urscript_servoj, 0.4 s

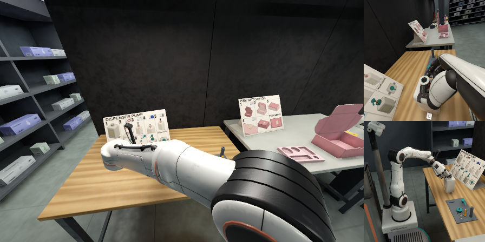R joints -46 2 114 -85 95 144, 557 177 912, 71 -2 -70, -3 -100 0, 8, tips 25 45 154, 25 86 156, 9 64 90, -15 60 80, -31 60 72. Torso joints 280. Base. Camera 30 144 1374, 87 -13 -48, -14 -99 0
servoj([-0.8030, 0.0286, 1.9829, -1.4901, 1.6575, 2.5165])
rq_move(239)
set_thumb([0.025, 0.045, 0.154])
set_index([0.025, 0.086, 0.156])
set_middle([0.009, 0.064, 0.090])
set_ring([-0.015, 0.060, 0.080])
set_little([-0.031, 0.060, 0.072])
set_torso([0.280])
set_base([0.000, 0.000, 0.0000])

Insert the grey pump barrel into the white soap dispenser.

servoj([-0.8026, 0.0320, 1.9868, -1.4889, 1.6520, 2.5247])
rq_move(236)
set_thumb([0.025, 0.044, 0.154])
set_index([0.025, 0.087, 0.156])
set_ring([-0.014, 0.059, 0.080])
set_base([0.000, 0.000, 0.0001])
